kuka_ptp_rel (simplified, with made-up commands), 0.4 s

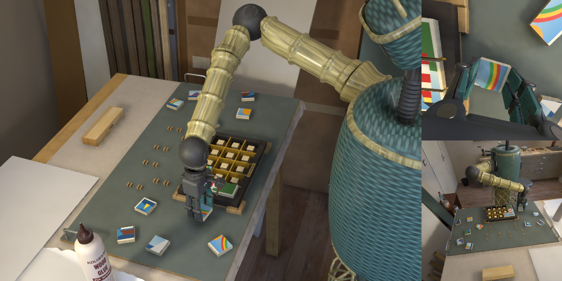R joints 107 21 65 117 -83 -67 -78, 574 67 980, 0 0 -100, 17 98 0, 51. Torso joints 716. Base. Camera 85 961 2073, 34 -70 -63, -92 -38 -8

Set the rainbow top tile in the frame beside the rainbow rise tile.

PTP_REL {A1 4.06, A2 8.15, A3 -1.96, A4 2.01, A5 2.55, A6 -0.65, A7 18.24}
GRIP(45.6)
SET_torso({t1 1.1})
